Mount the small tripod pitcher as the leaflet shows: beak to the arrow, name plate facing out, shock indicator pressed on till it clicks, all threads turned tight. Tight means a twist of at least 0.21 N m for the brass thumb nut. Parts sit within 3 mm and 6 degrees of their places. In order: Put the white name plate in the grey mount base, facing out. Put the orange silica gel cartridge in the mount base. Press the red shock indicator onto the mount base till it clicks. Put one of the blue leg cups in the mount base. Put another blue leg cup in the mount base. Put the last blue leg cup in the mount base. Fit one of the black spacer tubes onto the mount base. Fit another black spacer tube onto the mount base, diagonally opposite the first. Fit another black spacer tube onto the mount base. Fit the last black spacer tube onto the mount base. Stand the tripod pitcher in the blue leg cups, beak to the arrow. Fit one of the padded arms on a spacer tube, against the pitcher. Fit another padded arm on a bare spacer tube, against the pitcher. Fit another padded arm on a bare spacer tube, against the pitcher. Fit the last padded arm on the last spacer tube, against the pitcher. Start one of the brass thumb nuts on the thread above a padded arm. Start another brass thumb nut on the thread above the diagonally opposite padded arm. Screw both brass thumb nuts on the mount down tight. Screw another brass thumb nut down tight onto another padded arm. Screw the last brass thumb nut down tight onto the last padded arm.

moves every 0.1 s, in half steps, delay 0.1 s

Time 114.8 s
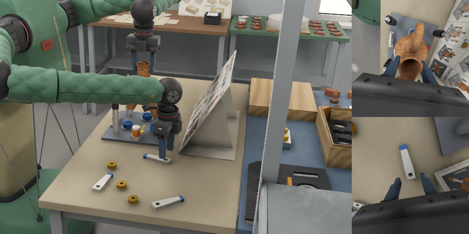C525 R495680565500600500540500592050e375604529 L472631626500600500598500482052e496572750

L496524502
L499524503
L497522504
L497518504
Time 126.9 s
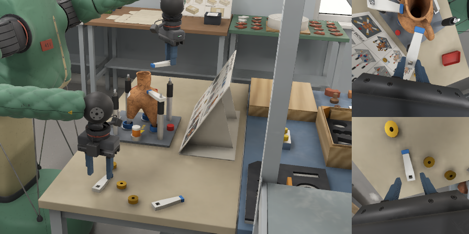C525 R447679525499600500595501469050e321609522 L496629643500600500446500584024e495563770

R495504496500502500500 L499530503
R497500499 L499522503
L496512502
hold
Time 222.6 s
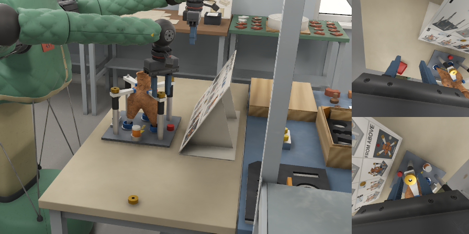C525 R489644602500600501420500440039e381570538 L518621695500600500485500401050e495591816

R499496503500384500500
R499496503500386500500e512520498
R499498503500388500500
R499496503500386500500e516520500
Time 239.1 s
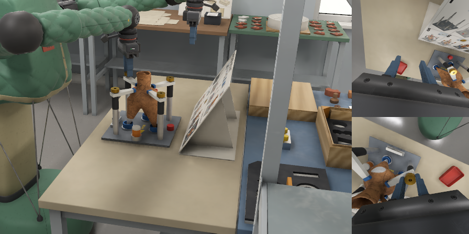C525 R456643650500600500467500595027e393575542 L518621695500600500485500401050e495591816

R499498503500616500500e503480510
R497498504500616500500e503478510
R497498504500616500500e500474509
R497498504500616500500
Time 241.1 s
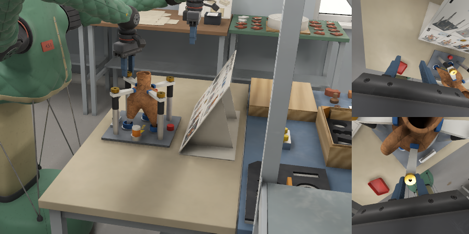C525 R456643650499600500434500425027e385538558 L518621695500600500485500401050e495591816

R501496502499614498500
R501496502499598498500e509490513
R501496502499576498512
R499496503500542500500
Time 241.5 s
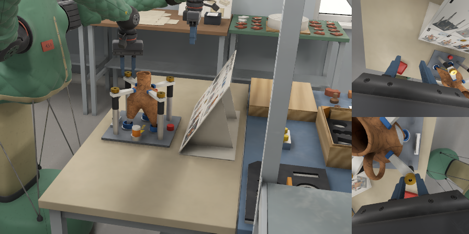C525 R456643650500600500400500498027e384530564 L518621695500600500485500401050e495591816

R499496503500516500500
hold
R497496499499492498500
R497498499500464500500
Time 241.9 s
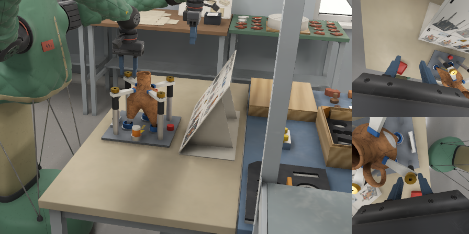C525 R456643650500600500401500517039e384529565 L519621695500600500485500401050e495591816

R497498499500434500500
R499498498500408500500e518552467
R497498499500394500500
R498498501500388500500e519554469
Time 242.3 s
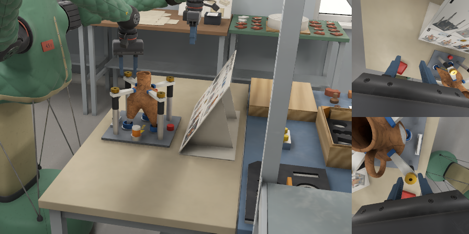C525 R456643650500600500403500474039e385535560 L518621695500600500485500401050e495591816

R496498502500386500500
R498496501500386500500e518550474
R497498499500386500500e517548477
R498498501500386500500
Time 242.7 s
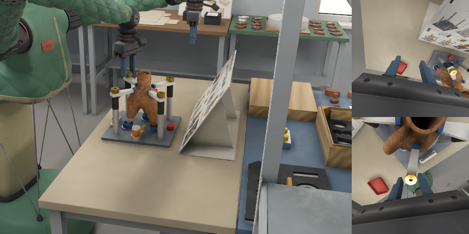C525 R456643650500600500453500412039e387545554 L518621695500600500485500401050e495591816

R498498501500386500500e519546481
R498498501500388500500
R498496501500388500500e516540487
R498498501500388500500
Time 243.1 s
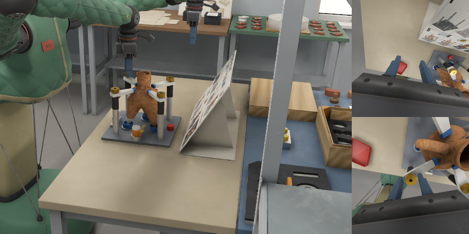C525 R456642650500600500534500406039e388554549 L518621695500600500485500401050e495591816

R498498501500388500500e515536490
R498498501500384500500
R498498501500386500500e515534490
R498498501500388500500
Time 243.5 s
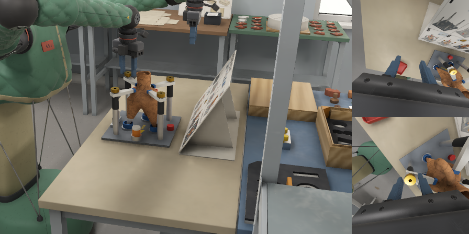C525 R456642650500600500596500471039e390563546 L518621695500600500485500401050e495591816

R498498501500388500500e514534492
R496498502500386500500
R498498501499386498500e512532493
R498498501500386500500
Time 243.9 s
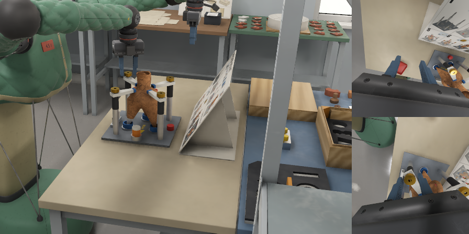C525 R456642650500600500586500551039e392569544 L518621695500600500485500401050e495591816

R498498501500388500500e510528492
R498498501500386500500
R498496501500386500500e511530494
R496498502500386500500
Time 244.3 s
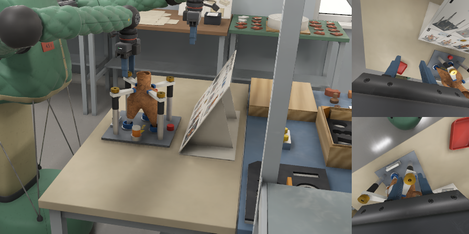C525 R456643650500600500532500595039e393573543 L518621695500600500485500401050e495591816

R498498501500392500500e511528494
R498498501500406500500
R498496501502430499461
R498498501500462500500
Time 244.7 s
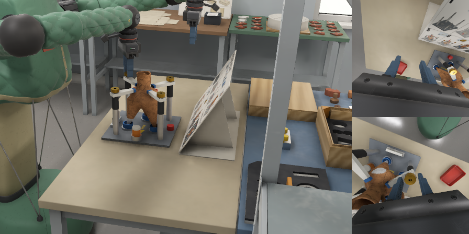C525 R456643650500600500456500590039e394578542 L518621695500600500485500401050e495591816

R498498501
hold
hold
hold
hold
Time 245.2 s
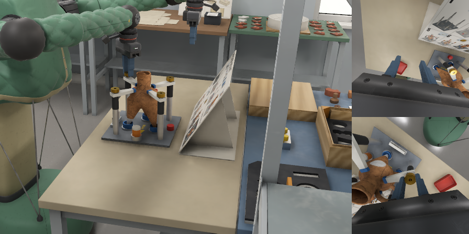C525 R456643650500600500442500581027e394579541 L518621695500600500485500401050e495591816

R498498501500506500500e504498503
R498498501500532500500e502494504
R498498501500564500500
R498498501500590500500e502490504
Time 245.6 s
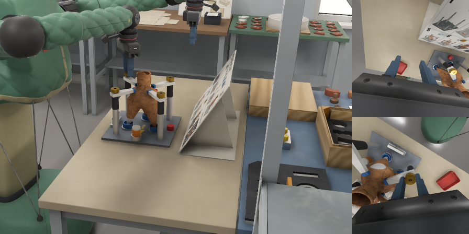C525 R456643650500600500455500589027e394578541 L518621695500600500485500401050e495591816

R496498502500604500500e501480506
R497498504500614500500
R497498504500612500500e502482508
R497498504500614500500
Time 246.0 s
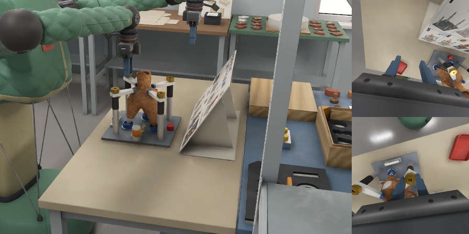C525 R456643650500600500530500595027e393574542 L518621695500600500485500401050e495591816

R497498504500612500500e500478509
R497498504500614500500
R497498504500612500500e502474512
R498498505500616500500
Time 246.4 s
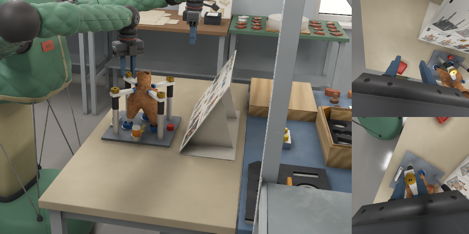C525 R456643650500600500590500544027e391569544 L518621695500600500485500401050e495591816

R498498505500616500500e505474513
R498498505500612500500
R500498504500612500500e503474514
R500498504500614500500
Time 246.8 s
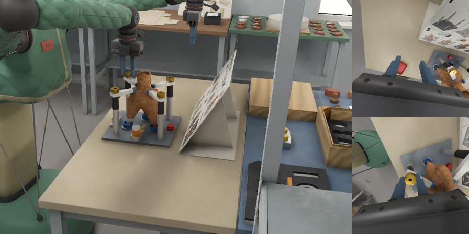C525 R456643650500600500593500464027e390562546 L518621694500600500485500401050e495591816

R500498504500616500500e502470517
R500498504500614500500
R500498504500614500500e503464521
R502498504500612500500
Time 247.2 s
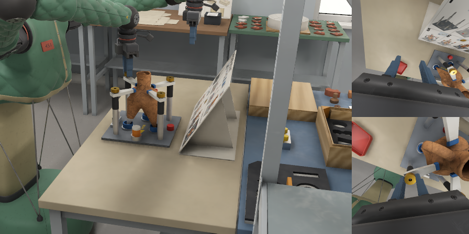C525 R456643650500600500535500406027e388555548 L518621695500600500485500401050e495591816

R502498504500612500500e503468521
R502498504500612500500
R502498504500612500500e503462526
R501498502500614500500
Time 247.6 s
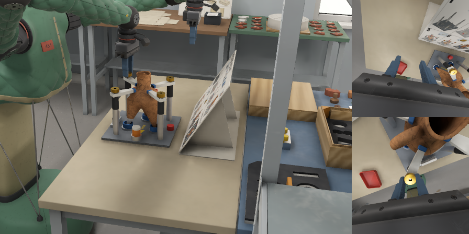C525 R456643650500600500447500415027e387545554 L518621695500600500485500401050e495591816

R501498502499614498500e502458529
R501498502499614498500
R501498502500610500500e503456535
R501498502500596500500
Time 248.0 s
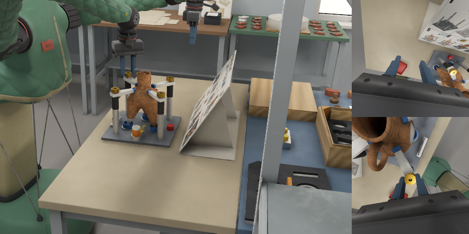C525 R456643650500600500404500473027e385538558 L518621695500600500485500401050e495591816

R500498500499572498512
R500498500500544500500
hold
hold
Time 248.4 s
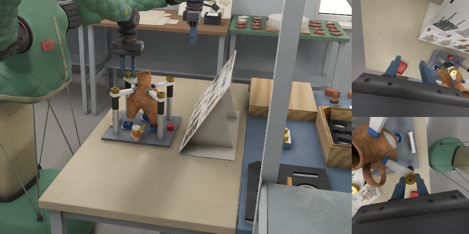C525 R456643650499600501401499517039e384531563 L519621695500600500485500401050e495591816

R498496501499494498500
R496496502499468498500e513516495
R496496502500436500500
R498498501500408500500e520548473
